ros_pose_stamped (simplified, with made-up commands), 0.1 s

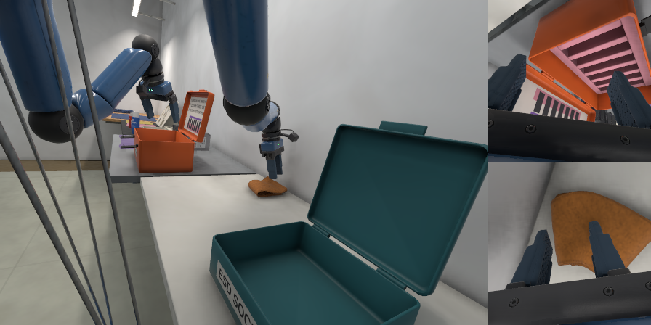R 661 -140 69, 11 -24 -97, -99 1 -12, 44. L 484 248 220, 45 10 -89, -21 98 1, 94. Base. Camera -133 -395 286, 87 43 -23, 46 -88 13
right_pose: {position: {x: 0.6606, y: -0.1404, z: 0.0686}, orientation: {x: 0.692, y: -0.710, z: 0.124, w: 0.044}}
right_gripper: {position: 0.0439}
left_pose: {position: {x: 0.4837, y: 0.2483, z: 0.2204}, orientation: {x: -0.103, y: 0.965, z: 0.029, w: 0.238}}
left_gripper: {position: 0.0940}
base: {forward: 0.0000, left: 0.0000, turn_left: 0.000}

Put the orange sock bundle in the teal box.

right_pose: {position: {x: 0.6479, y: -0.1400, z: 0.0975}, orientation: {x: 0.658, y: -0.743, z: 0.115, w: 0.036}}
right_gripper: {position: 0.0549}
left_pose: {position: {x: 0.4833, y: 0.2484, z: 0.2208}, orientation: {x: -0.103, y: 0.965, z: 0.029, w: 0.238}}
base: {forward: 0.0001, left: -0.0001, turn_left: 0.000}
